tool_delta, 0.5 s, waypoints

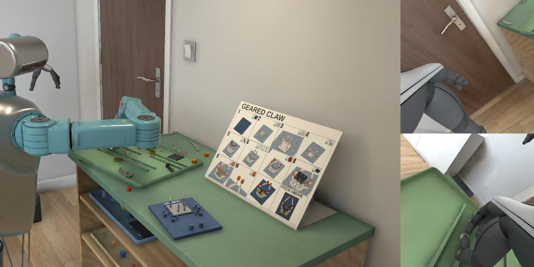R -330 556 1513, 0 100 0, -72 0 69, 2, tips 17 34 106, 18 58 108, 7 44 69. L -681 369 1767, 0 100 0, -76 0 -64, 96, tips 15 12 123, 21 -106 124, 4 -106 125. Base. Camera 574, 1 30 95, 100 -5 0

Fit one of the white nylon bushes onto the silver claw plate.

R500500455500500499498t500501498i500498499m500500500 L499500500500500500500 B500499500
